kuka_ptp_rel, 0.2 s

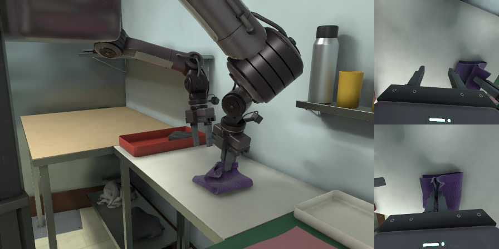R joints 33 29 -55 81 -62 -36 -64, 473 -87 62, 12 24 -96, -10 -96 -26, 6. L joints 55 16 -69 52 -71 -19 -72, 537 75 81, -4 -21 -98, -8 -97 22, 61. Torso joints 871. Base. Camera -168 -621 388, 65 72 -24, 74 -67 0

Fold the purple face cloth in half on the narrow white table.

R: PTP_REL {A1 0.06, A2 -1.62, A3 -1.24, A4 -2.04, A5 2.26, A6 -0.73, A7 -1.21}
R: GRIP(4.1)
L: PTP_REL {A1 -0.02, A2 0.04, A3 0.01, A4 0.11, A5 -0.01, A6 -0.04, A7 0.06}
